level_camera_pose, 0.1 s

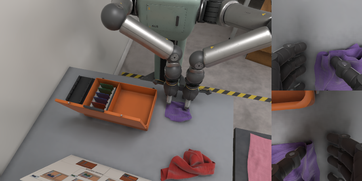R 112 876 525, 1 100 -1, 29 1 96, 36, tips 0 -28 145, 23 25 146, 0 26 146, -23 26 147. L 199 875 497, 0 100 0, -29 0 -96, 42, tips 0 33 145, 23 -26 147, 0 -26 146, -23 -26 147. Base. Camera 896, -7 83 55, 100 9 0
R528719381501600499529501596036t500500500i500500500m500500500r500500500 L550719374500600500471500404042t500500500i500500500m500500500r500500500 B500500500

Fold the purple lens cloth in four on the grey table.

R528716381m500499500r500499500 L550716374500600500471500404040t500497500i500499500m500499500r500499500
